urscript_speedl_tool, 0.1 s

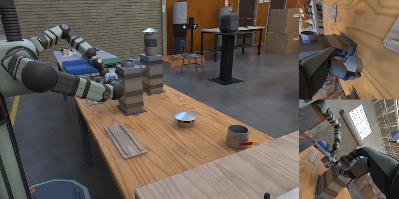R -199 297 1022, -16 62 77, -15 -78 60, 36, tips 13 15 104, 20 64 106, 6 64 105, -8 34 55. L -241 442 1402, 37 85 37, -43 -20 88, 46, tips 13 -8 105, 20 -68 105, 5 -67 105, -9 -36 47. Base. Camera 521, -1 34 94, 100 4 0

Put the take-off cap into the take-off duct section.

speedl(in_tool([0.000, 0.000, 0.000, 0.00, 0.00, 0.00]), a=5) # right
rq_move(140) # right
set_thumb([0.000, 0.000, 0.000]) # right
set_index([0.000, 0.000, 0.000]) # right
set_middle([0.000, 0.000, 0.000]) # right
set_ring([0.000, 0.000, 0.000]) # right
speedl(in_tool([0.043, -0.064, -0.094, -0.20, -0.49, 0.47]), a=5) # left
rq_move(155) # left
set_thumb([0.000, 0.000, 0.000]) # left
set_index([0.000, 0.000, 0.000]) # left
set_middle([0.000, 0.000, 0.000]) # left
set_ring([0.000, 0.000, 0.000]) # left
set_base([0.000, 0.000, 0.00])
